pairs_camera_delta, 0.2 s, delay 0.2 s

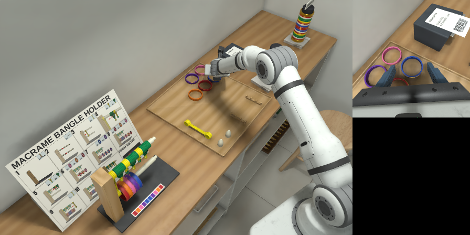R 189 -218 1440, 5 -7 100, 100 6 -5, 77. Base. Camera 1015, 0 -65 -76

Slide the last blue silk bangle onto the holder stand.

position x=+0 y=+5 z=+18 rotation rx=+0.0 ry=-0.1 rz=+0.0 | base forward=+0 left=+0 turn_left=+0.0
